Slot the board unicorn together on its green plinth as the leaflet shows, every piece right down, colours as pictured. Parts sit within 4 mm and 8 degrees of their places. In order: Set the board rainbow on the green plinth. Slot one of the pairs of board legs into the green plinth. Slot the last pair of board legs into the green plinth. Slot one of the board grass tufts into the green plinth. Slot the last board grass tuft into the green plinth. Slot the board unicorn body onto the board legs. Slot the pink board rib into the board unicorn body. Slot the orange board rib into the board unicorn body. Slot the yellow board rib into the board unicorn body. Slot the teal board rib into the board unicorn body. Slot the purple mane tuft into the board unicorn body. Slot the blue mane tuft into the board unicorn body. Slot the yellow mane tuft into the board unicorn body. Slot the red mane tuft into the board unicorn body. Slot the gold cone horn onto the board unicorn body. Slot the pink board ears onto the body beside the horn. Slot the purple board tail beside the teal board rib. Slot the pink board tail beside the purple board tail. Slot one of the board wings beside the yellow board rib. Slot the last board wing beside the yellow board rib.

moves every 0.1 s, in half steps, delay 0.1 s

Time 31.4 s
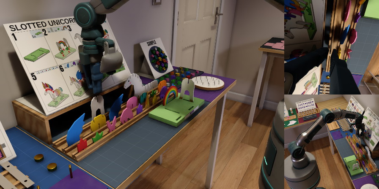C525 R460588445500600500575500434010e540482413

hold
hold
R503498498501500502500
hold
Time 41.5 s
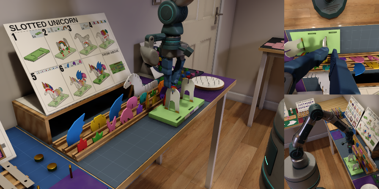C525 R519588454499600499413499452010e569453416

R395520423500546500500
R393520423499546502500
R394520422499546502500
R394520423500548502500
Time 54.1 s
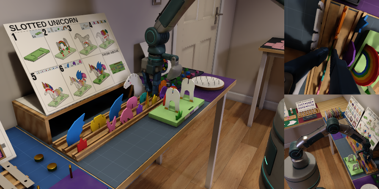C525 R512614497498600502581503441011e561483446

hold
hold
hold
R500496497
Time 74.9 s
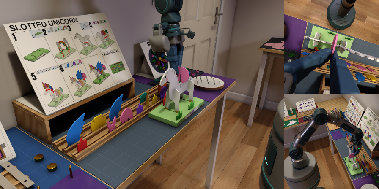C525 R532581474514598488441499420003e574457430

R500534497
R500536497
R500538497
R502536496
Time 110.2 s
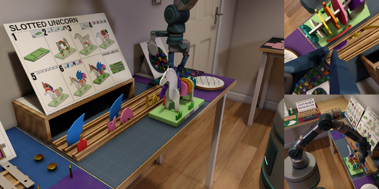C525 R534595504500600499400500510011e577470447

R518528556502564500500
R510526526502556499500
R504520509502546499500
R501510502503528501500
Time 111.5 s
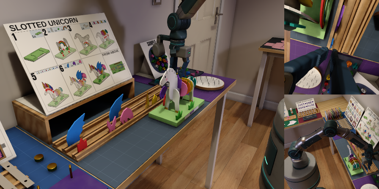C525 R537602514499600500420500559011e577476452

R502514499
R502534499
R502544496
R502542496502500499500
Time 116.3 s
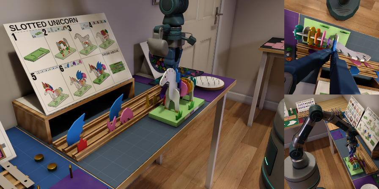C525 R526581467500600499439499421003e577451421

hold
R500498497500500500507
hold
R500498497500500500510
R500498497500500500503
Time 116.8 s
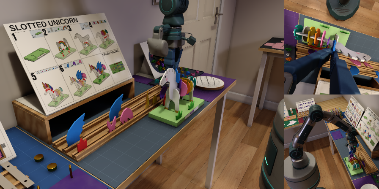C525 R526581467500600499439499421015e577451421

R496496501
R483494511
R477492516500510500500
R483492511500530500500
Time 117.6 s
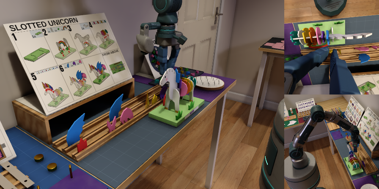C525 R519581470500600499407499463011e573454423

R455522516500598500500
R460526514500600500500
R468538509502592500500
R477562506502572500500
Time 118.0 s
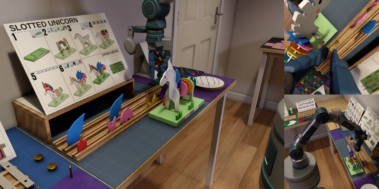C525 R510587474500600499405500532011e566462427

R486574503501552502500
R495566503501536502500
R502544499501522502500
R502518496501510502500
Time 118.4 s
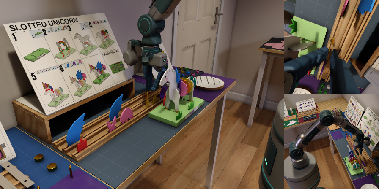C525 R508601475500600499419500558011e560470432

R500502497
hold
R502498499
hold
hold
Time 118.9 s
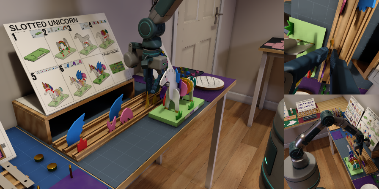C525 R508602475500600500419500559011e560470432

R502496499
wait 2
R503516498
R503534498
R502544496
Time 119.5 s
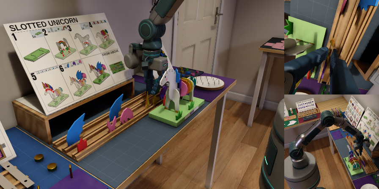C525 R508606475500600500419500559011e559472433

R502544496502500499500
R504536495
R504524495
R503510498
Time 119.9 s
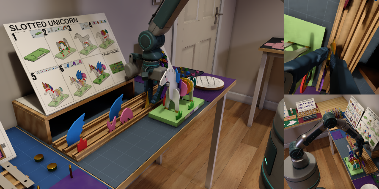C525 R508614474500600500419500559011e556477435

R503502498500500500489
hold
hold
hold
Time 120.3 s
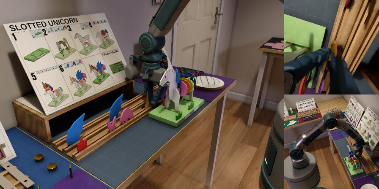C525 R509614474500600500419500559003e556477435

hold
hold
R500496497
R500490497
R500482497
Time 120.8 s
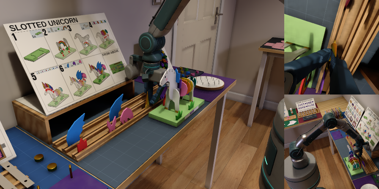C525 R509614474500600500419500559003e556477435

R502472499
R502464499
R502452499500494500500
R500438497500488500500
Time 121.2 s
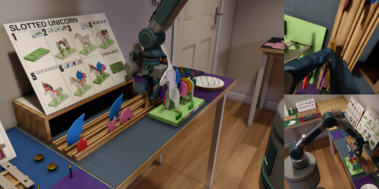C525 R509608474500600500419500559003e559472433

R500410497500480500500
R502384496500474500500
R514374489500468500500
R527380478500460500500
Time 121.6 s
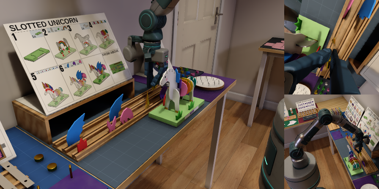C525 R509588474500600501411499545003e567460426

R546400465499436498500
R560422456499410498500
R574442446500398500500
R582454439498396500500
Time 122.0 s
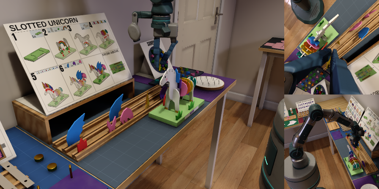C525 R519569466499600501400499493003e581446415

R573470445498404498500
R553488459499416497500
R529506477499430497500
R513516490498444499500
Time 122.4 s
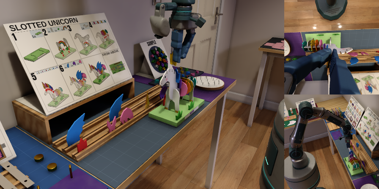C525 R533564457499600499426499433003e589440409

R506512497499466499500
hold
hold
hold
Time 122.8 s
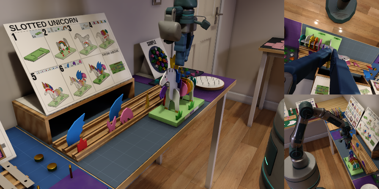C525 R533566456500600498441498419003e589440409

R500498497504500505500
R500500497506498508500
R502510499505498506500
R502522499
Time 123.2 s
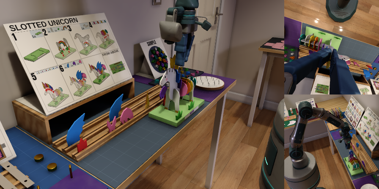C525 R533567456496600501442499419003e590440409

R500534500
R500534497
R500526497501500502500
R500516497
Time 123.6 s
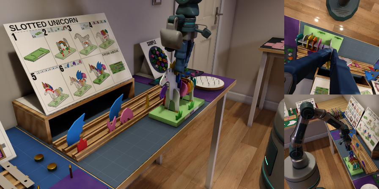C525 R533574456496600501442498419003e586442411

R503508498
hold
hold
hold
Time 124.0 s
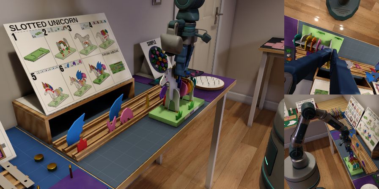C525 R533576456495600501442498419003e586442412

R500498497500500500507
hold
R500498497500500500510
R500496497500500500503
hold
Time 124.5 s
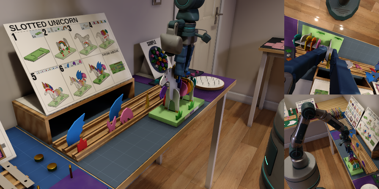C525 R533576456495600501442498419016e586442412

hold
hold
hold
R508498494
R520496483
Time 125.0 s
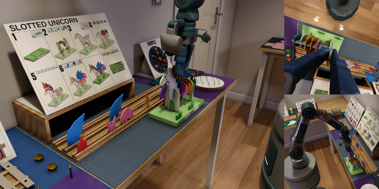C525 R533576456495600501442498419008e586442412

R520482480500490500500
R509462486500474500500
R487454485502460499503
R466458474501452497500
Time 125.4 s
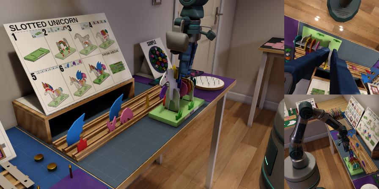C525 R536571453495600501453498412008e590439407

R441480458499452498500
R421508444499460498500
R409530434499466498500
R404538430500466500500
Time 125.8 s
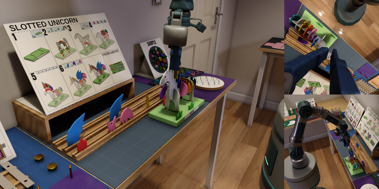C525 R522569444497600500483499401011e582442405

R405538429500466500500
R404538430500468500500
R403538430500468502500
R405538430500468502500
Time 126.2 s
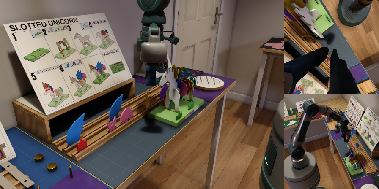C525 R501578429499600500508500400011e566450402

R405538430500468502500
R404538432500466502500
R405538431500466502500
R405538432499468502500
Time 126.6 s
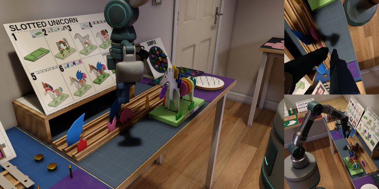C525 R481586415499600500532500405011e550462397

R405538433499468502500
R404538435500468500500
R415538441500464500500
R438536455499460502500
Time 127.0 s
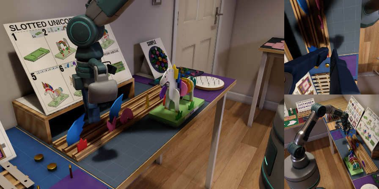C525 R460595400500600500554500416011e537477390

R462532474501458503500
R483526489500454503500
R496518499500464503500
R501506501500482503500
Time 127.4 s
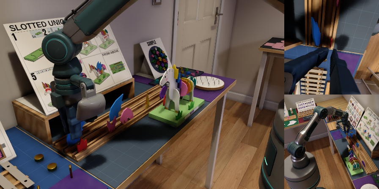C525 R453602395500600500578500437011e532484388

R504500502500496500500
hold
hold
R503514500
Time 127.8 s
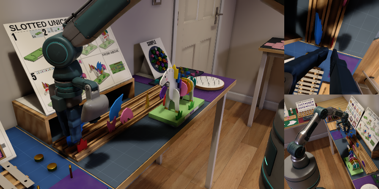C525 R453602395500600500580500440011e532485388

R502532499
R500544500
R500542500
R501534502
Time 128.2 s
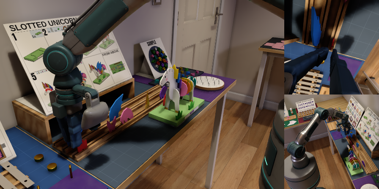C525 R453610395500600500580500440011e530490388

R500522503
R500510503
R501502502500498500489
hold
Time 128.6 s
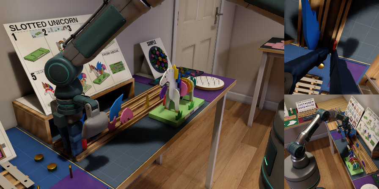C525 R452614395500600500580500440011e528493389

hold
hold
hold
hold
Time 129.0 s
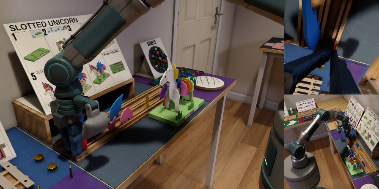C525 R452614395501600500581500441003e528493389

R503494500
R503488500
R503480500
R503472500
R504466502500504500500
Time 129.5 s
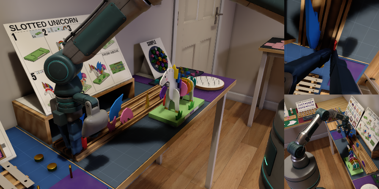C525 R452611395500600500581500441003e529491389

R505456504500516500500
R508448507500530500500
R521432519498544501500
R539424532497550500500
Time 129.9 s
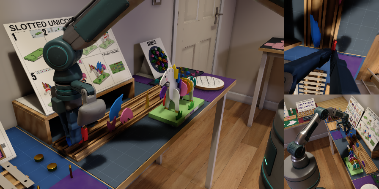C525 R454601397500600500567500426003e533483389

R560426553499546499500
R575440567500540497500
R582448576501536498500
R584448577500534500500
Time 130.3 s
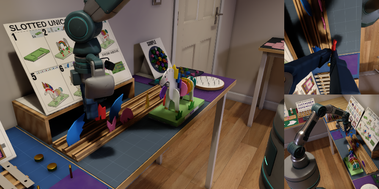C525 R468588410500600499541500409003e545468396

R586448579501534498500
R586450578499534497500
R585450579499534498500
R585450579500534498500
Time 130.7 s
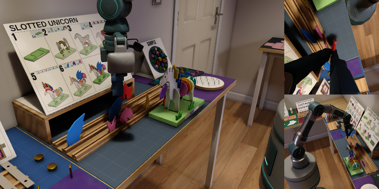C525 R486577427499600498516499401003e558456402

R585450576500534498500
R583450576500532498500
R584450578500532498500
R584450578500534498500
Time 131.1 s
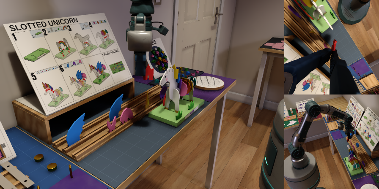C525 R503567443499600498492498400003e572448407

R581452575502534498500
R576458569502534498500
R559480554500538498500
R542504538500542500500
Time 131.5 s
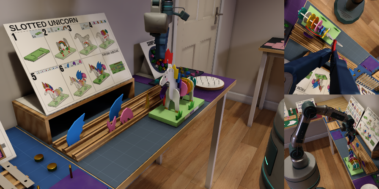C525 R518559457499600498466498406003e583443410

R522522519502544499500
R510528506502542499500
R503518501500526500500
R502506499
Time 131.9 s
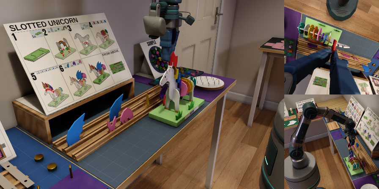C525 R521565460499600498441498419003e582444413

hold
hold
R500498500502502499500
R500502500500504497500
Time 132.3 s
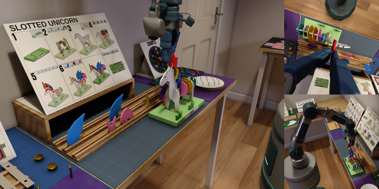C525 R521565460499600499440498420003e582444413

R499516498
R500528497
R502534499
R502528499
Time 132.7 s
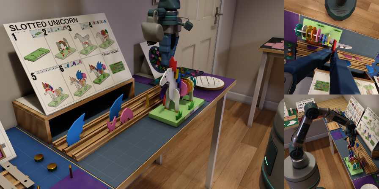C525 R521570460500600498439499420003e579446415

R502516499
hold
hold
hold
R500498497500500500507
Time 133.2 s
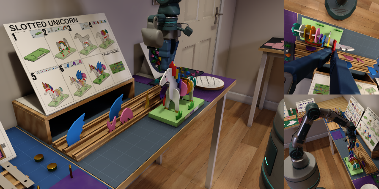C525 R521572461500600499439499420003e578447415

R500498497500500500510
R500498497500500500503
R500498497
R489496506
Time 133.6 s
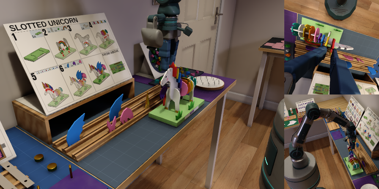C525 R521572460500600498439499420009e578447415

R479494516501504502500
R483492513504524505500
R489492506506546511509
R486494505510570515500
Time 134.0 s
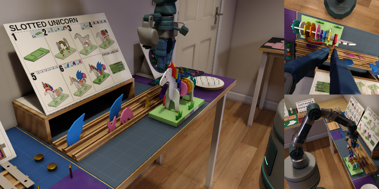C525 R517572463498600500430499428008e578448416

R474500514515586516500
R463508519516590516500
R461514522517588512500
R466516520518584509500
